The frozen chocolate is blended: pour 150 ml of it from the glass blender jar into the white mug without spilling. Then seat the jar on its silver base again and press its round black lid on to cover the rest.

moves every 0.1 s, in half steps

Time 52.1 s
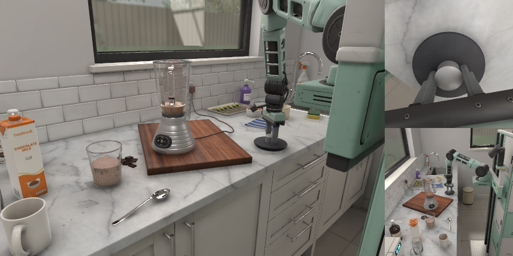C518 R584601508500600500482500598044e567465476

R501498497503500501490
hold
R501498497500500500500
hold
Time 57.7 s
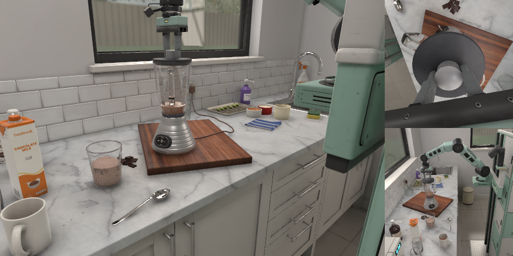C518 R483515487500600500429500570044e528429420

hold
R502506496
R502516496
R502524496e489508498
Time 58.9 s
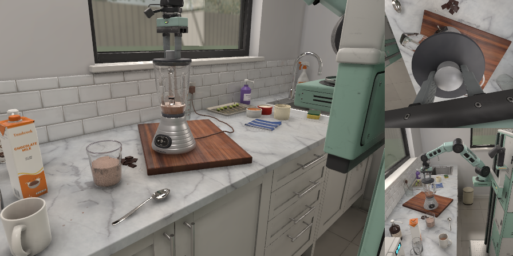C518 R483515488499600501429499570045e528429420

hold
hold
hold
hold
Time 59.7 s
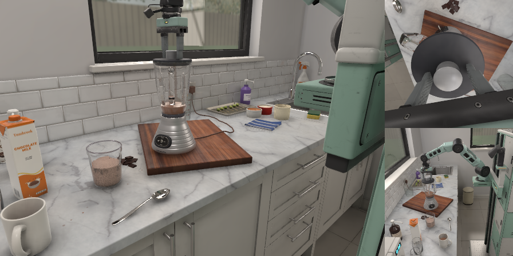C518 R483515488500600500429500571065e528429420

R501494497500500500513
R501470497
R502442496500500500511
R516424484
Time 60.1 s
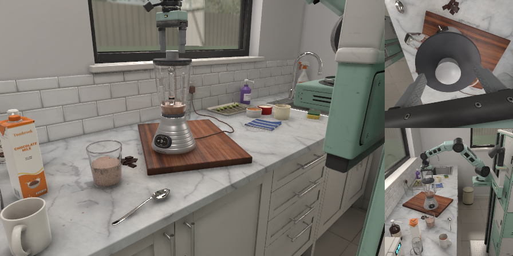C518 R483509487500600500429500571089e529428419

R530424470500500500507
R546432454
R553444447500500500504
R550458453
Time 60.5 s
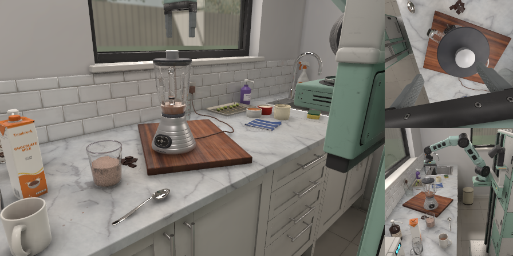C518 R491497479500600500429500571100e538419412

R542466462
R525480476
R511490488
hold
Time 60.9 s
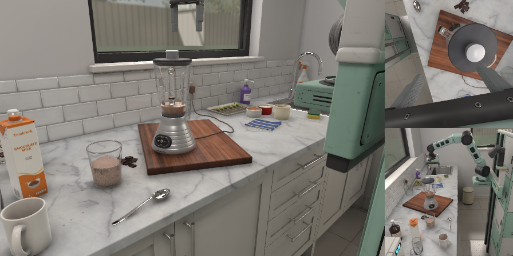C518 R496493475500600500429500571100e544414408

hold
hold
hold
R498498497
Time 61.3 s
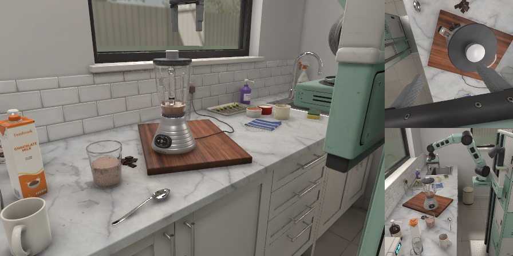C518 R496493475500600500429500571100e544414408

hold
hold
hold
hold
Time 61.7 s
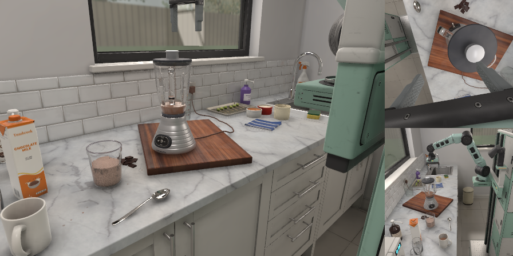C518 R495493475500600500429500571100e544414408

hold
hold
hold
hold
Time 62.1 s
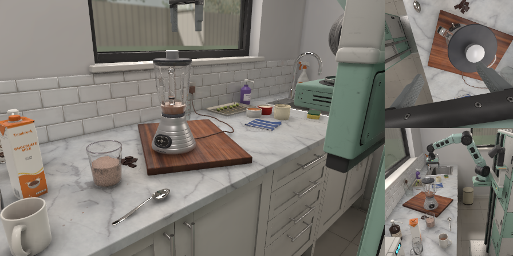C518 R495493475500600500429500571100e544414408

hold
hold
hold
hold
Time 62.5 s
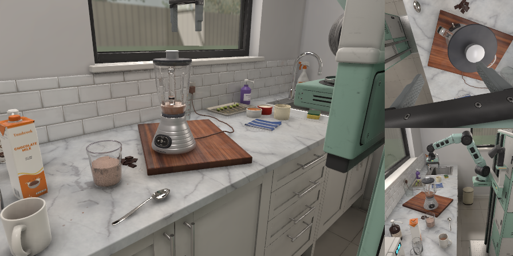C518 R495493475500600500429500571100e544414408

hold
hold
hold
hold
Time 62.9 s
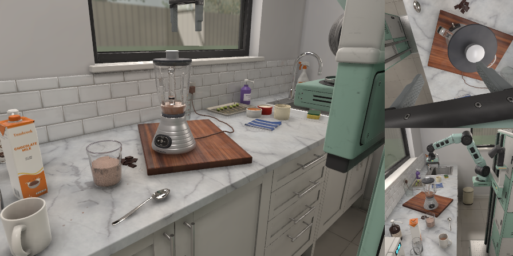C518 R495493475500600500429500571100e544414408

done
